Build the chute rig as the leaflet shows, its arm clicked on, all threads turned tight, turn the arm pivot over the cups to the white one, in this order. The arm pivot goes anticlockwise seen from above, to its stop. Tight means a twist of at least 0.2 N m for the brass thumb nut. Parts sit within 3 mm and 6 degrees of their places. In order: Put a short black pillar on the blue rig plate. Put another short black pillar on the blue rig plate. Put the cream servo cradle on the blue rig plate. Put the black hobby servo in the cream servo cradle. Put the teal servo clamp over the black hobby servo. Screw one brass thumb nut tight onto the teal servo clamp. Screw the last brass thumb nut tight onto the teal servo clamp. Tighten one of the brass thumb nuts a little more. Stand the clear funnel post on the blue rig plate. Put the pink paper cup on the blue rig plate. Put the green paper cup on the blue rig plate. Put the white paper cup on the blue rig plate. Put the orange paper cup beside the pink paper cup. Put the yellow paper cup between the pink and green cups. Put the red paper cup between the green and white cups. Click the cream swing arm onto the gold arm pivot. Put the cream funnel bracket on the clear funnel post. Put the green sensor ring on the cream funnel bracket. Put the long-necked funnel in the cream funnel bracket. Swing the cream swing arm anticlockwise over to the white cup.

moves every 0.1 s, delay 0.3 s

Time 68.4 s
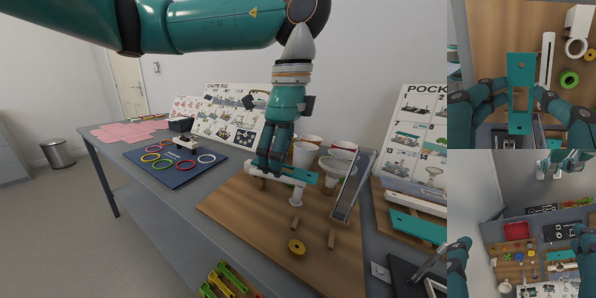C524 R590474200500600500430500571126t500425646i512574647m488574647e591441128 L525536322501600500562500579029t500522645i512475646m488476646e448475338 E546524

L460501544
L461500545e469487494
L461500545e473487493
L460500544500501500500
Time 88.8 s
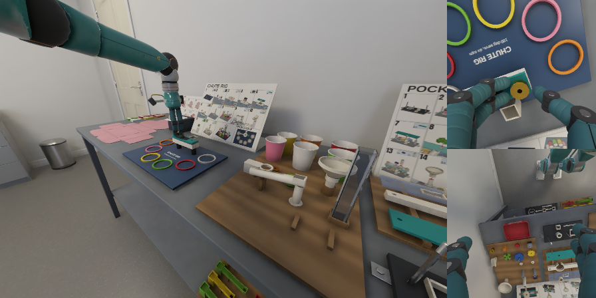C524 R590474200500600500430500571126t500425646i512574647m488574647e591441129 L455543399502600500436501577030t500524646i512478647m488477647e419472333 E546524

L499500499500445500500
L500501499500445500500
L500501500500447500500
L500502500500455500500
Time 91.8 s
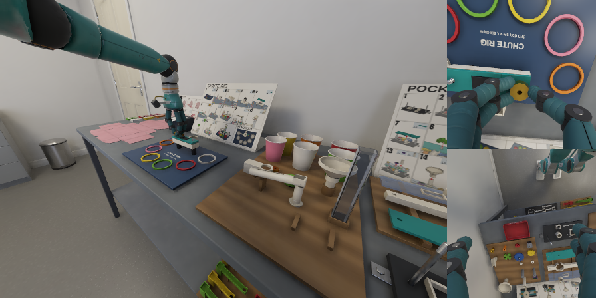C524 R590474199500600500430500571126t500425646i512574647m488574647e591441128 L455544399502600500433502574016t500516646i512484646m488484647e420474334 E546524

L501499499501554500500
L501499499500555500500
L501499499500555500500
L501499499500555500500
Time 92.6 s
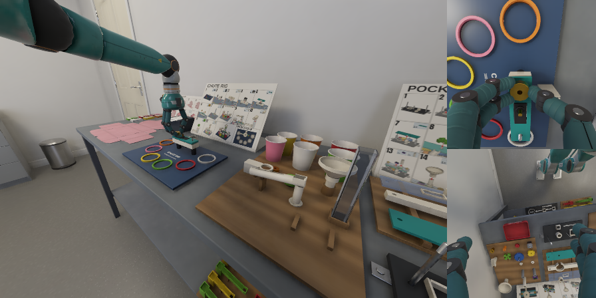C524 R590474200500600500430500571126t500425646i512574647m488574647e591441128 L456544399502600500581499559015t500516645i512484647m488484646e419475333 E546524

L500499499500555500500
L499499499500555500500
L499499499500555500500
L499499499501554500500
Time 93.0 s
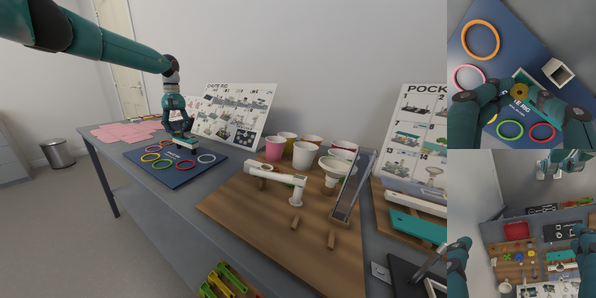C524 R590474200500600500430500571126t500425646i512574647m488574647e591441128 L456544398502600500598498480015t500516645i512484647m488484646e419475333 E546524

L499499499501554500500
L499499500500555500500
L499499500500555500500
L499499500500550500500
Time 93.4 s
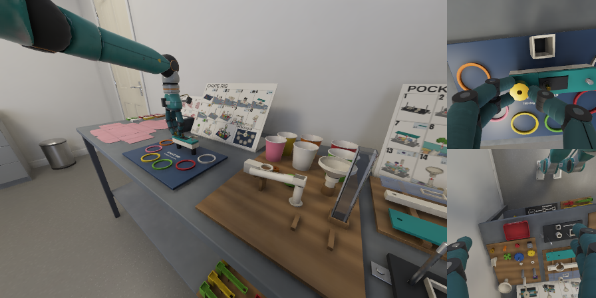C524 R590474200500600500430500571126t500425646i512574647m488574647e591441128 L456544398502600500551499414015t500516645i512484647m488484646e418475333 E546524

L500499500500541500500
L500499500500527500500t500490497i500507498m500507498
L500499500500512500500t500491497i500505498m500505498
hold
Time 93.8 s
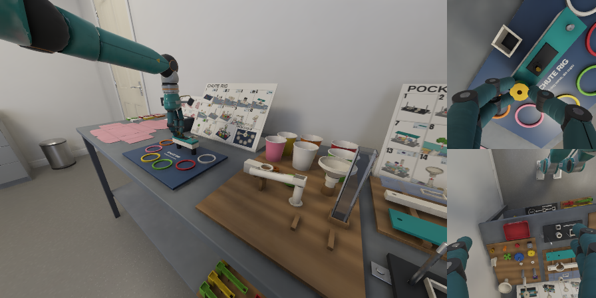C524 R590474200500600500430500571126t500425646i512574647m488574647e591441128 L455544398502600500476500403015t500516645i512484647m488484646e418475333 E546524

hold
Lm500506498
hold
hold
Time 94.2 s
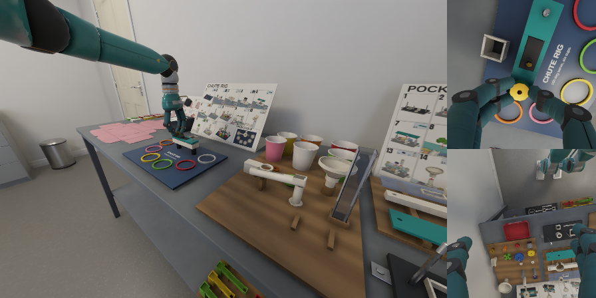C524 R590474200500600500430500571126t500425646i512574647m488574647e591441128 L455544398502600499460500408016t500516646i512483647m488484647e418475333 E546524

L501499500
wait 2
Lt500496498i500503499m500503499
Lt500499500i500500501m500501500
Lt500502500i500498500m500498500
Lt500503500i500497500m500497500
Lt500503500i500496500m500496500
Lt500506500i500495500m500494500
Li500497500
Lt500503500m500498500
hold
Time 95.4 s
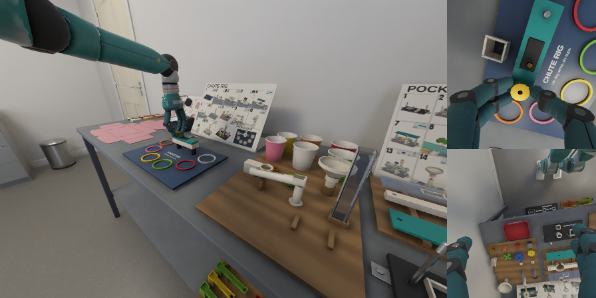C524 R590474200500600500430500571126t500425646i512574647m488574647e591441129 L456544398503600500460501408023t500520646i512480647m488480647e418475333 E546524

hold
L500499500500493500500
L500497500500479500500
L500497500500465500500e500494500
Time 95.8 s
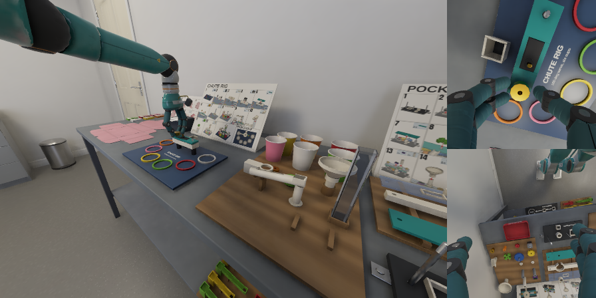C524 R590474200500600500430500571126t500425646i512574647m488574647e591441129 L456544398503600499460501408030t500524646i512478647m488477647e418475333 E546524

L500498500500454500500
L501498500500448500500
L501500500499446500500
L501500500500446500500
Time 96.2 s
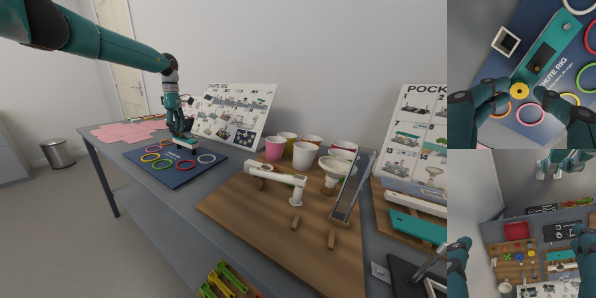C524 R590474199500600500430500571126t500425646i512574647m488574647e591441128 L456543398502600500508500400030t500524646i512478647m488477647e418473333 E546524

L501500500500445500500
L500500501500445500500
L501500501500446500500
L501500501500446500500
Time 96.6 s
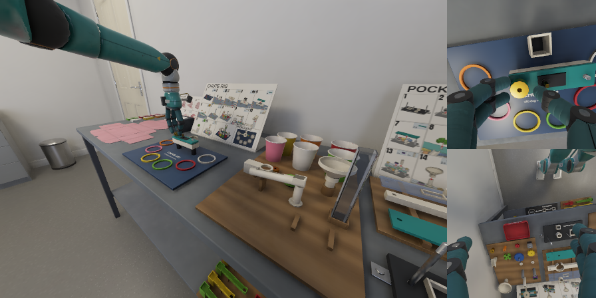C524 R590474200500600500430500571126t500425646i512574647m488574647e591441128 L456543398502600500579498439030t500524646i512478647m488477647e419473333 E546524

L500500501500445500500
L500500501500445500500
L500500501500446499500
L499500501500446500500
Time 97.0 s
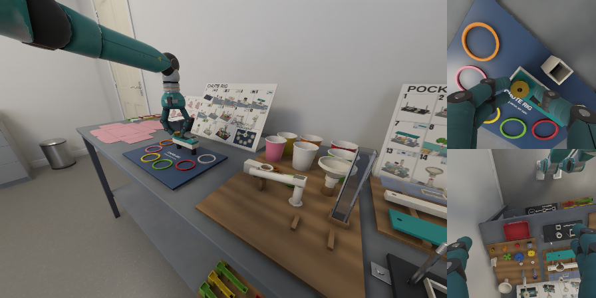C524 R590474200500600500430500571126t500425646i512574647m488574647e591441128 L456543399502600500598498517030t500524646i512478647m488477647e419474334 E546524

L498500501500445500500
L499500500500445500500
L499500500500445500500
L499500500500446500500
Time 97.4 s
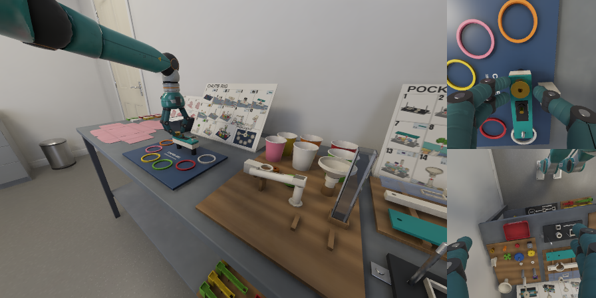C524 R590474200500600500430500571126t500425646i512574647m488574647e591441128 L456543399502600500554499584030t500524646i512478647m488477647e420474334 E546524

L499500500499446500500
L499500500499445499500
L500500499500445500500
L499500499500446500500
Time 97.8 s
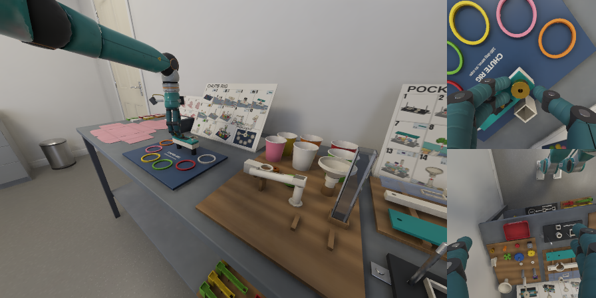C524 R590474200500600500430500571126t500425646i512574647m488574647e591441129 L455543399502600500474501596030t500524646i512478647m488477647e420473334 E546524

L499500499500446500500e499495500
L499500499500445500500
L501499499500445500500
L500500500500446500500
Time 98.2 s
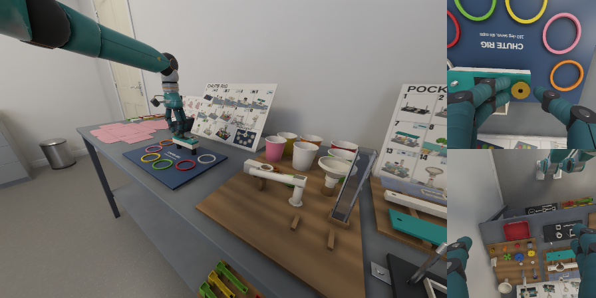C524 R590474200500600500430500571126t500425646i512574647m488574647e591441129 L455543399502600500411502545030t500524646i512478647m488477647e419472333 E546524

L500501500500446500500
L500502499500450499500
L500503499500459499500
L500503500499473500500
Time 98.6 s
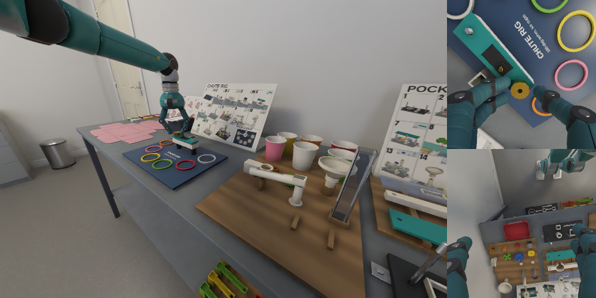C524 R590474200500600500430500571126t500425646i512574647m488574647e591441129 L455543398502600500407501464030t500524646i512478647m488477647e419472333 E546524

L501502500499488500500
L500500500
hold
hold
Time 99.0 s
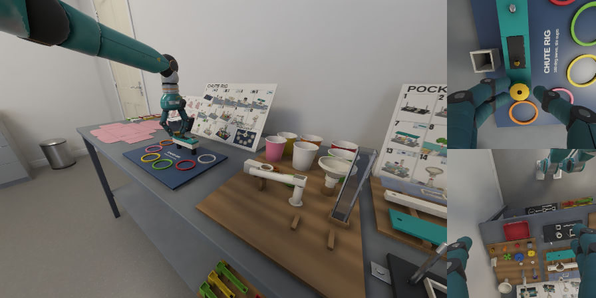C524 R590474200500600500430500571126t500425646i512574647m488574647e591441129 L455544398502600499430501429030t500524646i512478647m488477647e419472334 E546524

hold
hold
L500501500
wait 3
Lt500493500i500506500m500506500
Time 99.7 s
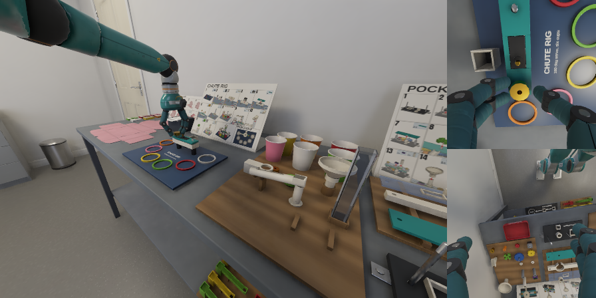C524 R590474200500600500430500571126t500425646i512574647m488574647e591441128 L455544398502600499430501429030t500524646i512478647m488477647e419472334 E546524

hold
Lt500493500i500506500m500506500
Lt500493499i500506499m500506499
Lt500496498i500503499m500503499
Lt500492497i500505498m500506498
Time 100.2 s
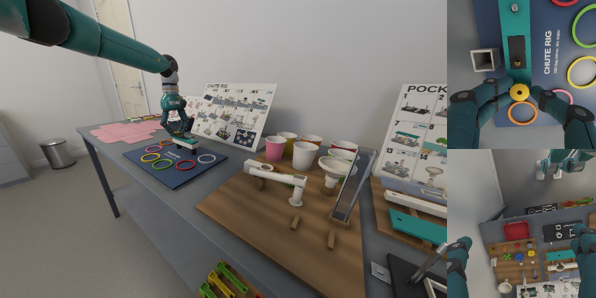C524 R590474200500600500430500571126t500425646i512574647m488574647e591441129 L455545398502600499430501429020t500518646i512482647m488481647e419472334 E546524

Lt500489495i500508497m500509497
Lt500488495i500509497
L500500500500507500500t500488495i500509497m500510497
L500499500501521500500
L500499500501535500500
L500499501500546500500
L500499501500552500500
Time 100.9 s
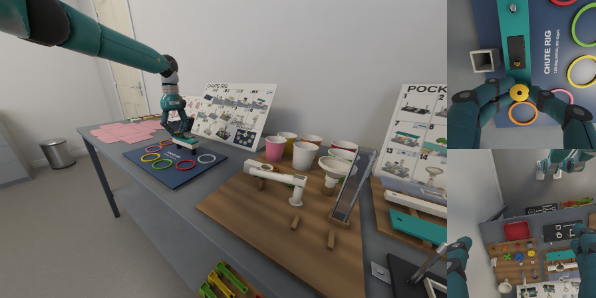C524 R590474200500600500430500571126t500425646i512574647m488574647e591441129 L455545398502600499424501435017t500517646i512483647m488483647e419472333 E546524

L500499501500554500500
L500499501501554501500
L501499501501555501500
L501499500500555500500
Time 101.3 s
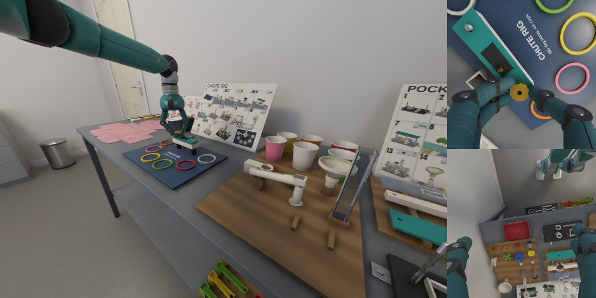C524 R590474200500600500430500571126t500425646i512574647m488574647e591441128 L455545398503600500400503501017t500517646i512484647m488483647e419473333 E546524

L501499500500554500500
L501499500500554500500
L501499500500555500500
L501499500500555500500t500489496i500507497m500508497
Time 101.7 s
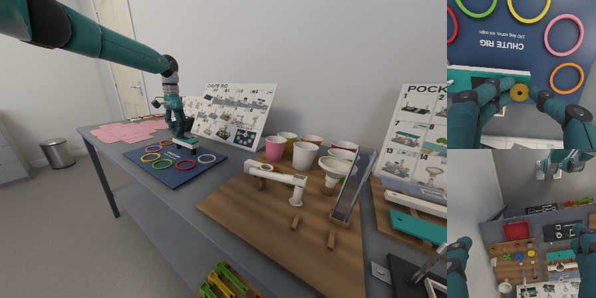C524 R590474200500600500430500571126t500425646i512574647m488574647e591441128 L455545399502600500433502574017t500517646i512484647m488483647e419473334 E546524

L501499499501555500500t500488496i500508497m500509497
L501499499501554500500
L501499499500554501500
L501499499500555501500
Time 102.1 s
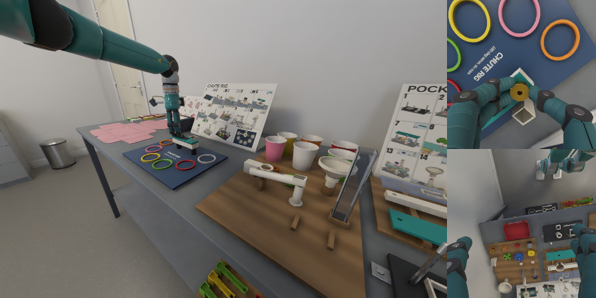C524 R590474200500600500430500571126t500425646i512574647m488574647e591441128 L456545399503600499510500599017t500517646i512484647m488483647e420474334 E546524

L501499499500555500500
L500499499500554500500
L500499498501554500500
L500499498501555500500
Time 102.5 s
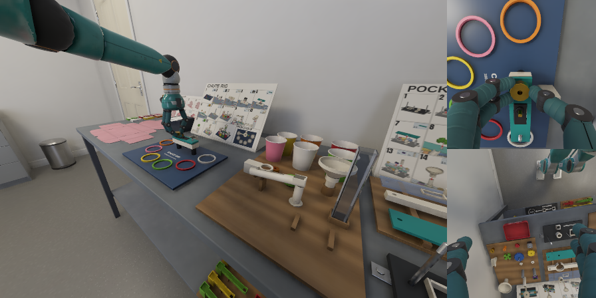C524 R590474200500600500430500571126t500425646i512574647m488574647e591441128 L456545399502600499580499559017t500517646i512484647m488483647e420475334 E546524

L500499499500555500500
L499499499500554500500
L499499499500554500500
L499499499500555500500
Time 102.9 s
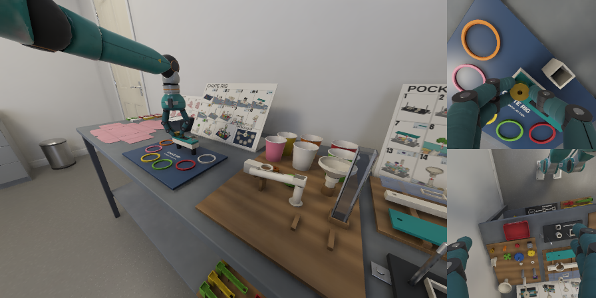C524 R590474200500600500430500571126t500425646i512574647m488574647e591441128 L456545398502600500598498481017t500517646i512484647m488483647e419475333 E546524

L499499499500555500500
L499499499500554500500
L499499500501554500500
L499499500501550500500
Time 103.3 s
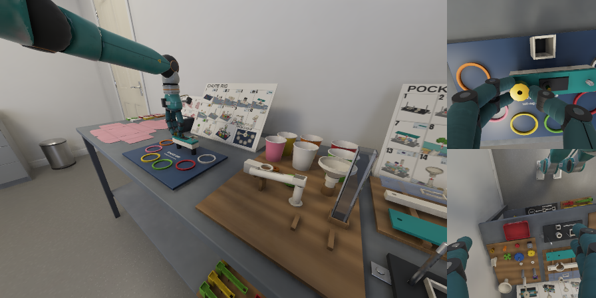C524 R590474200500600500430500571126t500425646i512574647m488574647e591441128 L456545398502600499552498414017t500517646i512484647m488483647e419475333 E546524

L499499500500541501500
L499499500500527501500
L500499500500512500500
hold
